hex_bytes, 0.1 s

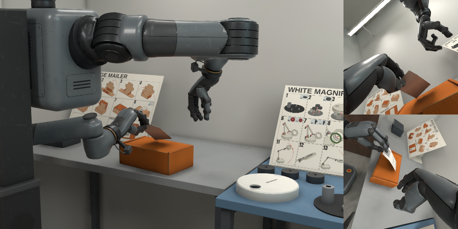R 99 302 1552, 14 98 -15, -51 20 84, 31, tips 17 23 123, 26 71 125, 6 71 124, -13 40 67. L -91 344 1596, 50 38 78, -20 93 -32, 0, tips 17 -40 122, 24 -54 124, 6 -51 123, -13 -42 56. Base. Camera 494, 0 19 98, 100 -1 0

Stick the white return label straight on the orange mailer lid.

800800800800800800AB3800800800800800800800800800800800800800800800800800800FFF800800800800800800800800800800800800800800800
